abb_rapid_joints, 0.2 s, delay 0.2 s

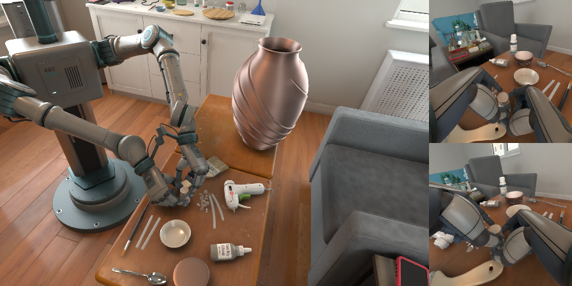R joints 102 -4 50 55 -111 -35 151, 754 125 20, 37 63 -68, 87 -50 1, 15, tips 15 23 121, 16 73 123, 7 34 78, -8 30 71, -18 31 62. L joints 118 22 34 66 -40 -24 51, 756 131 56, 12 -48 -87, -97 -24 0, 17, tips 14 -22 122, 15 -73 123, 6 -35 84, -8 -31 75, -18 -32 66. Torso joints 526. Camera 1169 -124 661, -57 49 -65, 62 78 5
T_ROB_R: MoveAbsJ [101.9,-3.8,50.2,55.1,-111.2,-34.7,151.0], vmax, fine, tool0;
T_ROB_R: g_MoveTo 15.5;
T_ROB_R: Set_thumb [15.4,22.7,121.4];
T_ROB_R: Set_index [15.9,72.7,122.8];
T_ROB_R: Set_middle [6.9,33.7,78.5];
T_ROB_R: Set_ring [-8.2,29.8,71.0];
T_ROB_R: Set_little [-17.6,31.1,61.8];
T_ROB_L: MoveAbsJ [118.4,22.3,34.3,65.8,-39.8,-24.2,51.5], vmax, fine, tool0;
T_ROB_L: g_MoveTo 16.6;
T_ROB_L: Set_thumb [14.4,-22.4,122.1];
T_ROB_L: Set_index [15.3,-73.1,123.0];
T_ROB_L: Set_middle [6.3,-34.9,84.3];
T_ROB_L: Set_ring [-8.5,-31.0,75.3];
T_ROB_L: Set_little [-17.9,-31.9,65.8];
Set_torso [525.9];

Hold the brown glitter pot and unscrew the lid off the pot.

T_ROB_R: MoveAbsJ [101.4,-2.6,50.1,54.0,-108.3,-28.2,140.8], vmax, fine, tool0;
T_ROB_R: g_MoveTo 17.4;
T_ROB_R: Set_thumb [15.5,22.2,121.5];
T_ROB_R: Set_index [15.8,72.9,122.8];
T_ROB_R: Set_middle [6.7,36.0,84.6];
T_ROB_R: Set_ring [-8.3,31.1,75.1];
T_ROB_R: Set_little [-17.6,32.2,70.8];
T_ROB_L: MoveAbsJ [114.5,25.4,41.4,62.8,-38.0,-28.5,42.9], vmax, fine, tool0;
T_ROB_L: g_MoveTo 17.4;
T_ROB_L: Set_thumb [14.5,-22.1,122.1];
T_ROB_L: Set_index [15.3,-72.1,123.0];
T_ROB_L: Set_middle [5.8,-35.7,86.5];
T_ROB_L: Set_ring [-8.6,-31.4,78.2];
T_ROB_L: Set_little [-18.1,-32.5,68.8];
